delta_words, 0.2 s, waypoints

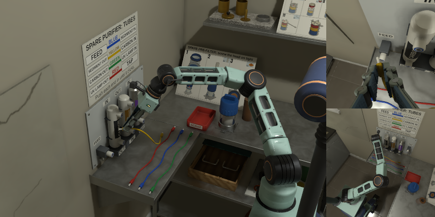R -144 933 1310, -57 82 -4, -6 0 100, 14. Base. Camera 1189, 0 54 84, 100 0 0

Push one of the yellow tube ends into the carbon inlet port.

R right 10 up 8 away 15 cw 9 close 14 B500500500
